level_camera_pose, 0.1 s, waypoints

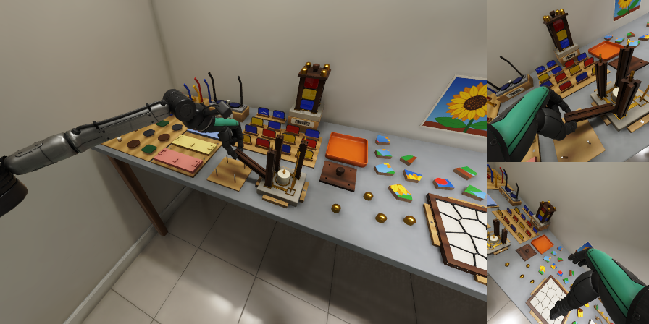R 410 44 188, 0 100 1, 16 -1 99, 96, tips 15 -12 123, 21 106 124, 4 106 125, -13 107 122, -28 104 102. L -27 371 445, 26 96 -14, -50 1 -86, 6, tips 15 -31 125, 15 -61 125, 6 -43 71, -10 -41 63, -21 -39 57. Base. Head 9 33. Camera 462, -2 68 73, 100 3 0
R602511297500600501516499599096t500500500i500500500m500500500r500500500l500500500 L493593361526596486450501414006t500500500i500500500m500500500r500500500l500500500 B500500500 E500500

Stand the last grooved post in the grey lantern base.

R602511297500600500515500599096 L494590360534593483452501412002t500497500i500502499m501500499
